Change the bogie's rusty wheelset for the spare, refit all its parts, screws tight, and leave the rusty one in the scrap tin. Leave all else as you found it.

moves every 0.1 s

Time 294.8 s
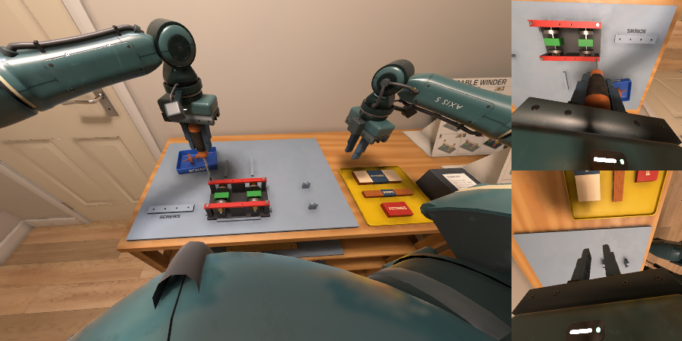C547 R573588350500600500524500403023e620540292 L465570337500600500401500513029e410522286 E482547

L500497500500455500500e501493499
L499499500500445501500
L499500500500444501500
L500500499500444500500e501493499
L500500499500444500500
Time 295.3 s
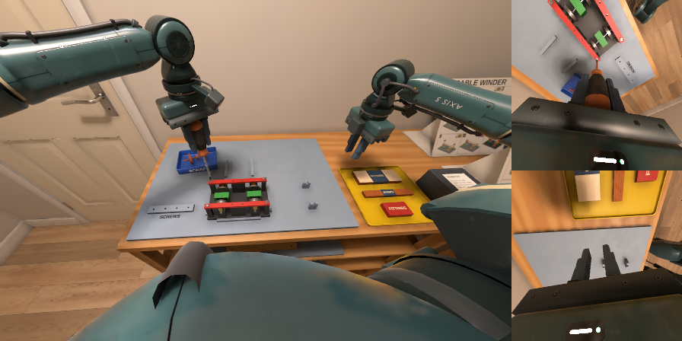C547 R573588350500600500524500403023e620540292 L465569337500600500433500426029e410519285 E482547

L500499499500443500500
L500500500500443500500e501492498
L500500500500443501500
L500499500500444501500
L501500499500443500500e501493498
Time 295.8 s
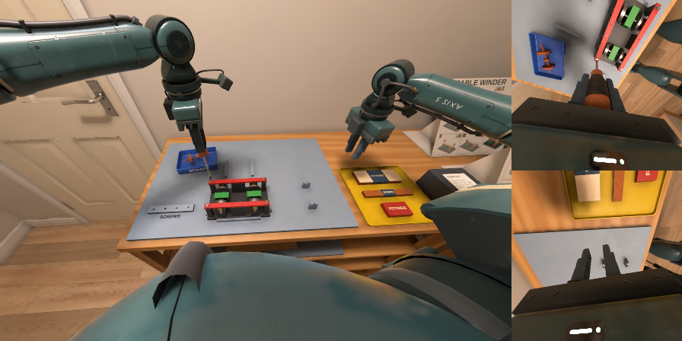C547 R573588350500600500524500403023e620540292 L465569337499600500532500405029e411515284 E482547

L501500500500443500500
L500500500500444500500
L500500500500444500500e502491498
L500500500500443500500
L501499500500443500500e504490498
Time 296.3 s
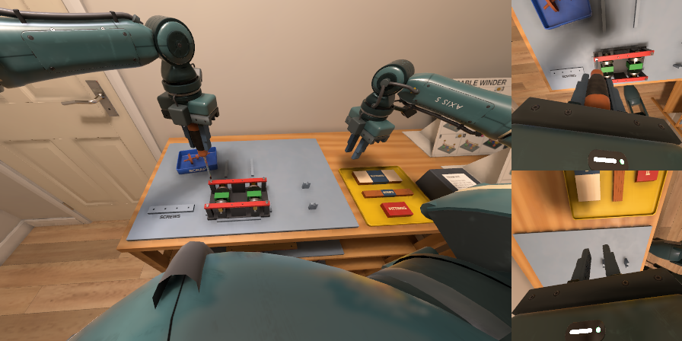C547 R573588350500600500524500403023e620540292 L465569337500600500599500483029e412511283 E482547

L501500500500443500500
L500500500500444500500e504489497
L500500500500444500500
L501499500500443501500
L501499500500443500500e506488497
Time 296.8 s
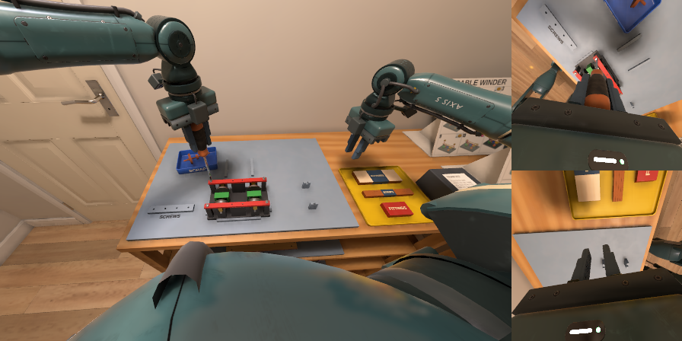C547 R573588350500600500524500403023e620540292 L466569337500600500562500578029e414506282 E482547

L500500500500447500500
L500504500500467500500
L500507500
L500505500500498500500
hold
